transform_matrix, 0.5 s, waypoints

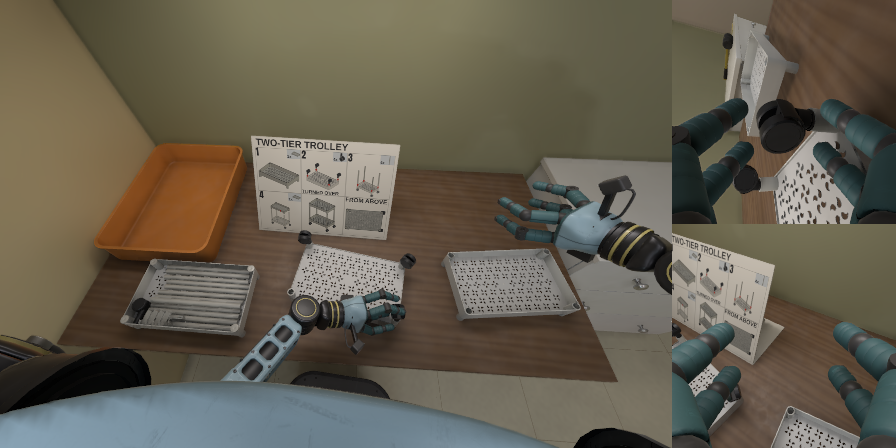R 471 -289 364, 75 52 -41, 57 -82 0, 69, tips 19 -43 131, 19 43 131, -19 43 131, -19 -43 131. L 322 -102 85, 23 -93 -29, -33 21 -92, 50, tips 19 33 131, 19 -33 131, -19 -32 131, -19 31 131. Base. Head 8 56. Camera 122 8 748, 55 8 -83, 14 -99 0
right matrix: 0.338 0.569 0.750 0.471 0.235 -0.822 0.518 -0.289 0.911 0.001 -0.411 0.364; gripper: 0.069; thumb: 0.019 -0.043 0.131; index: 0.019 0.043 0.131; middle: -0.019 0.043 0.131; ring: -0.019 -0.043 0.131
left matrix: -0.914 -0.332 0.232 0.322 -0.310 0.207 -0.928 -0.102 0.260 -0.920 -0.292 0.085; gripper: 0.050; thumb: 0.019 0.033 0.131; index: 0.019 -0.033 0.131; middle: -0.019 -0.032 0.131; ring: -0.019 0.031 0.131
base: 0.000 0.000 0.000
head: 0.140 0.977

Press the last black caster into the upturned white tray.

right matrix: 0.338 0.569 0.750 0.471 0.236 -0.822 0.518 -0.289 0.911 0.002 -0.412 0.364
left matrix: -0.914 -0.332 0.232 0.317 -0.310 0.207 -0.928 -0.085 0.260 -0.920 -0.292 0.092; gripper: 0.045; thumb: 0.019 0.030 0.131; index: 0.019 -0.031 0.131; middle: -0.019 -0.031 0.131
